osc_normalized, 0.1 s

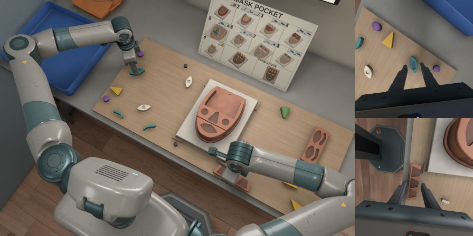R 366 -162 56, 0 0 -100, 100 -2 0, 50. L 583 415 56, 0 0 -100, 74 67 0, 45. Base. Camera 66 -211 1264, 30 26 -92, 51 -86 -8

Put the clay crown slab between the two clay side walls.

[-0.001, -0.003, -0.021, 0.000, 0.000, 0.000, 0.21, 0.000, 0.000, 0.000, 0.000, 0.000, 0.000, 0.29, 0.000, 0.000, 0.000]
